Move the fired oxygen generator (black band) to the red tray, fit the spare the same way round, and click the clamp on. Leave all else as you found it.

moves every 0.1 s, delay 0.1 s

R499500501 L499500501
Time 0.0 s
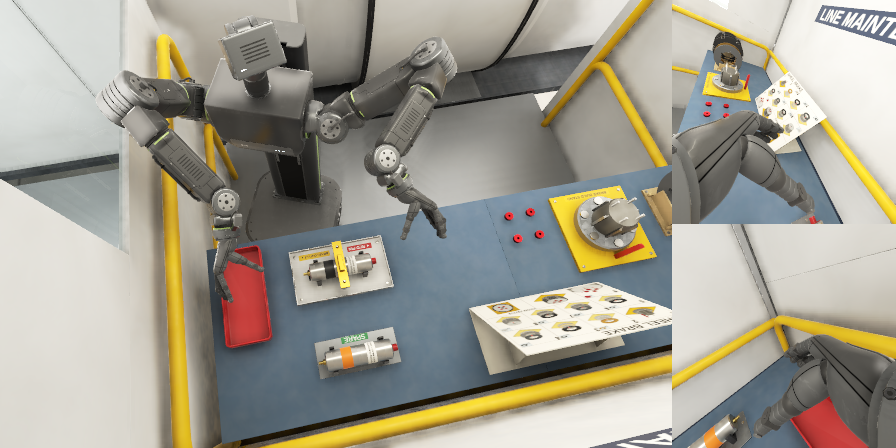C569 R442732300563552443431505428080t513490603i518589604m503590605r489590602l476588586e384672387 L548717326502544410402484490081t513510603i518411604m503410605r489410602l476412586e557689429

B502503504
B506512515
B511525530
B516537544
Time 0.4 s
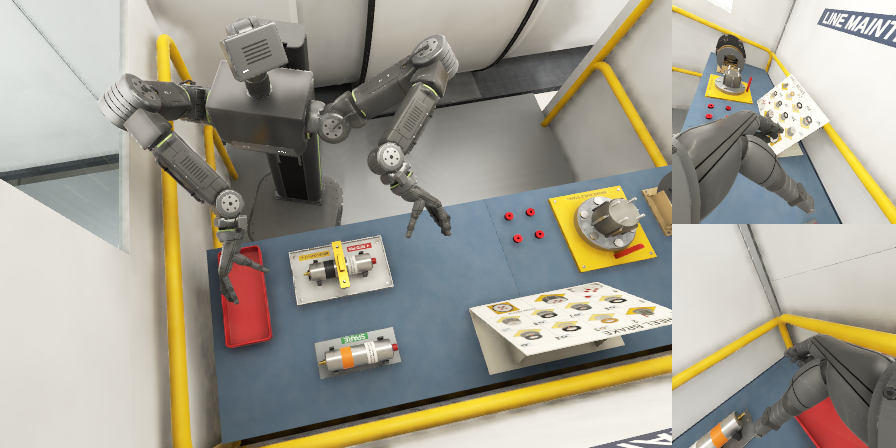C569 R448732299565552445433505426080t513490603i518589604m503590605r489590602l476588586e387672385 L553717328505543410402484486081t513510603i518411604m503410605r489410602l476412586e559689430

B520545555
B522551562
B522555566
B522555566
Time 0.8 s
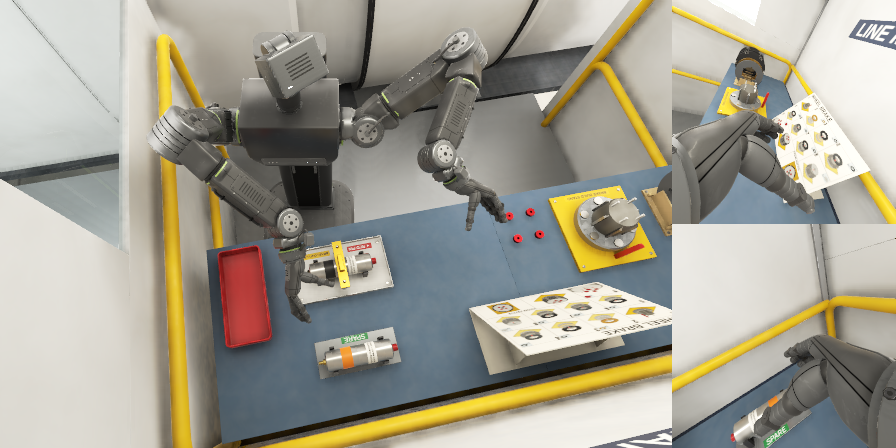C569 R493732289574552457447505415080t513490603i518589604m503590605r489590602l476588586e414672365 L592717336521544412406484470081t513510603i518411604m503410605r489410602l476412586e577689437

B522552563
B520546556
B516537546
B512527533
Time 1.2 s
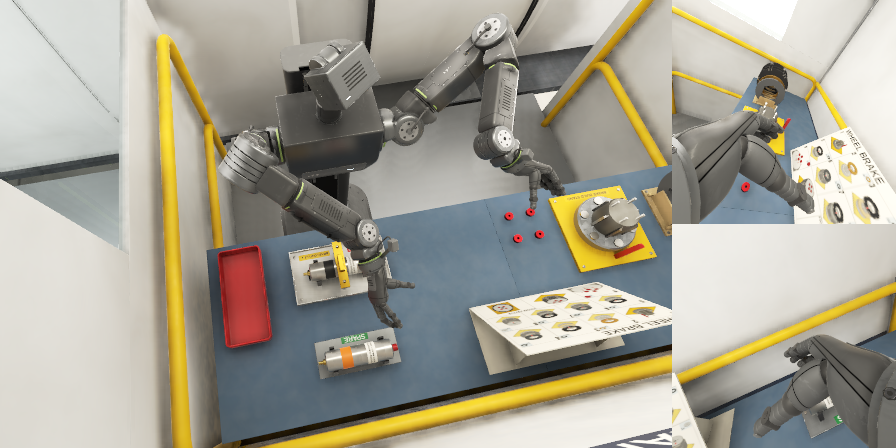C569 R546733288581552472465505407080t513490603i518589604m503590605r489590602l476588586e458672346 L633718354537544418414483452081t513510603i518411604m503410605r489410602l476412586e600689452

B507515519
hold
hold
hold
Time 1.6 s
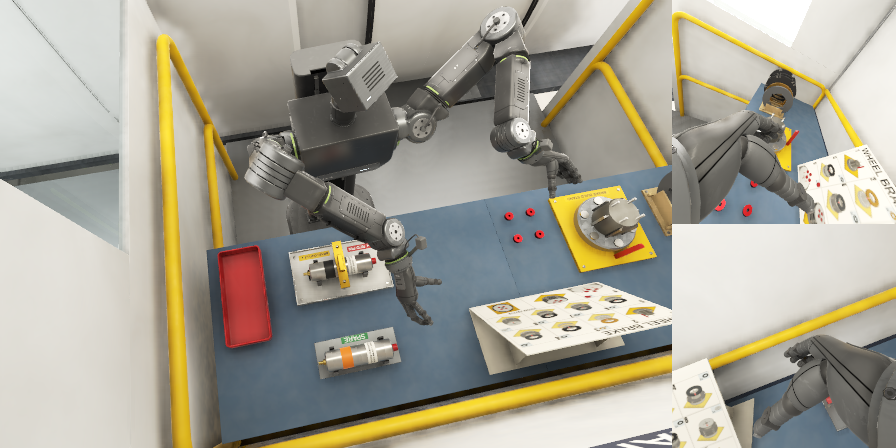C569 R554732289582552475468505405080t513490603i518589604m503590605r489590602l476588586e464672344 L639718358540544419416483449081t513510603i518411604m503410605r489410602l476412586e603689455

hold
hold
hold
hold
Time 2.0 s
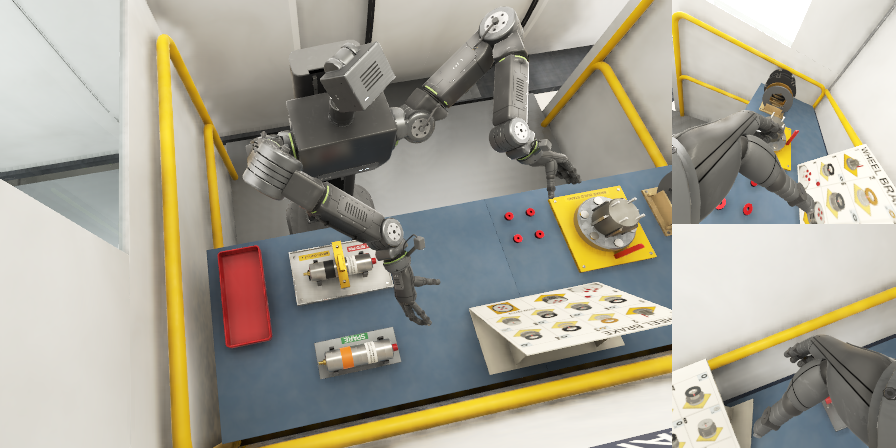C569 R553732289582552475468505405080t513490603i518589604m503590605r489590602l476588586e464672344 L639718358540544419416483449081t513510603i518411604m503410605r489410602l476412586e603689455

hold
R499498501 L499498501
R499494501e500494500 L499494501e500494500
R499489501e500489500 L499489501e500489500
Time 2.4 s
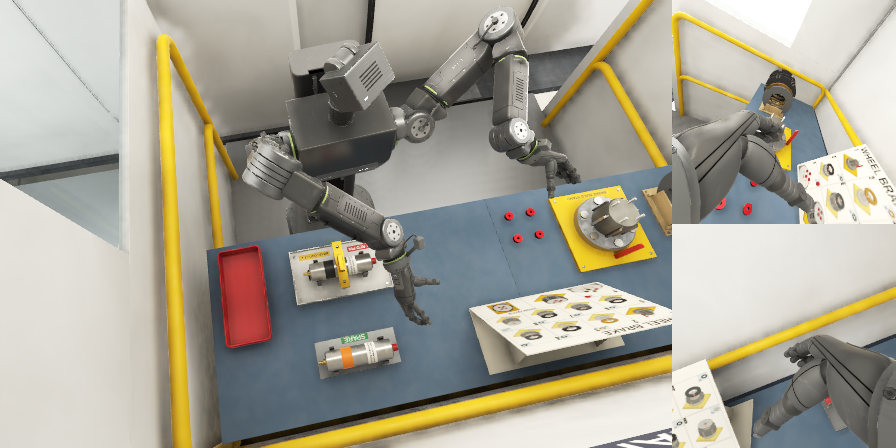C569 R553732290582552475468505405080t513490603i518589604m503590605r489590602l476588586e464672344 L639717358540544419416484449081t513510603i518411604m503410605r489410602l476412586e603689455

R499484501e501483499 L499484501e501483500
R499480500e501479499 L499480500e501479500
R499475500e500475500 L499475500e500475500
R499470500e499473502 L499470501e499473500
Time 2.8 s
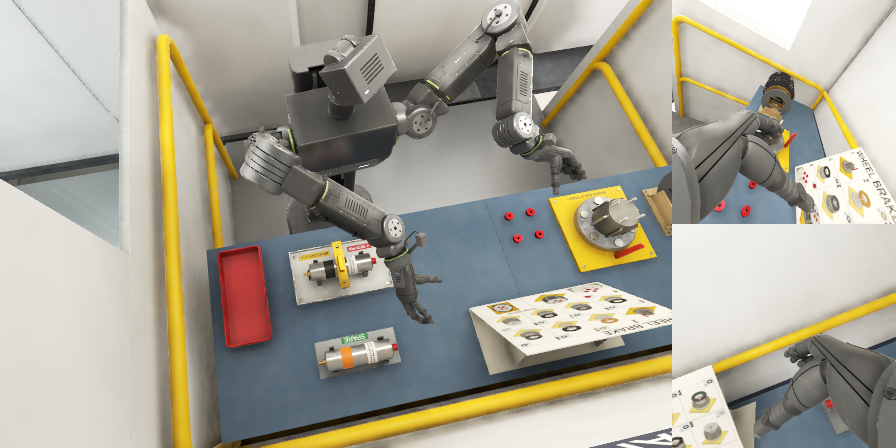C569 R553726289582552475468505405080t513490603i518589604m503590605r489590602l476588586e464667344 L639711358540544419416484449081t513510603i518411604m503410605r489410602l476412586e603684455

R499469501e499472502 L499469501e498473501
R499470501e499473502 L499470501e499473501
R499473501e500474501 L499473501e499474500
R499474501e500475500 L499474500e500475500
